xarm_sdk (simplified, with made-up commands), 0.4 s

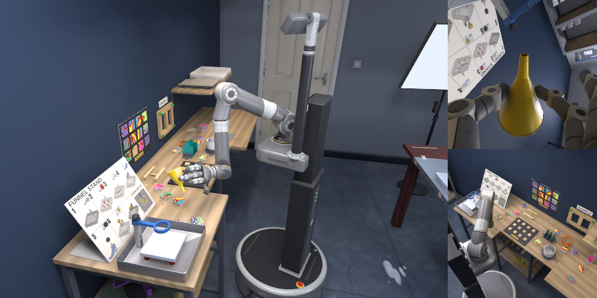R 342 590 230, 28 94 19, -82 13 56, 38, tips 0 -32 176, 30 95 176, 0 29 178, -30 95 176. Base. Camera -435 1513 951, 46 -78 -43, -86 -51 1
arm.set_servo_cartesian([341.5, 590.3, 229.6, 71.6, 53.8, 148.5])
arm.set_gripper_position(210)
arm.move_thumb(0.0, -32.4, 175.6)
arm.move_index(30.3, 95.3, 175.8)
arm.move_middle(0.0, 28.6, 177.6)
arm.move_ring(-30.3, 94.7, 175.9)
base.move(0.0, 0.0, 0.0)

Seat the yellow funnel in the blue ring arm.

arm.set_servo_cartesian([295.1, 718.5, 230.7, 47.0, 72.1, 129.2])
arm.set_gripper_position(126)
arm.move_thumb(0.0, -23.5, 173.6)
arm.move_index(30.3, 95.6, 175.7)
arm.move_middle(0.0, 14.8, 174.0)
arm.move_ring(-30.3, 94.8, 175.8)
base.move(-0.1, 0.0, 0.0)
